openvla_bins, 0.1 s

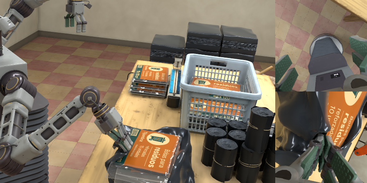R -41 202 1470, 58 80 16, 78 -49 -38, 2. L -326 -325 2024, -8 92 38, 60 35 -72, 112. Camera 1713, 8 -92 -38

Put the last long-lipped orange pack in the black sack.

126 128 130 128 128 128 11 128 128 128 128 128 128 255
